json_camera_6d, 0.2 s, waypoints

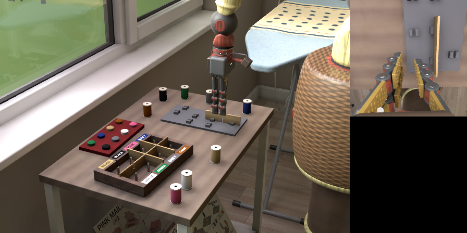R 148 -31 1660, 1 90 43, 44 -39 81, 20. Camera 1541, -1 -90 -44
{"arm": {"position": [0.148, -0.031, 1.660], "rotation": [-0.898, -0.186, 0.399, 0.440, -0.391, 0.808], "gripper": 0.020}}

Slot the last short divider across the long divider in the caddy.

{"arm": {"position": [0.176, -0.041, 1.692], "rotation": [-0.901, -0.179, 0.395, 0.433, -0.403, 0.806], "gripper": 0.020}}
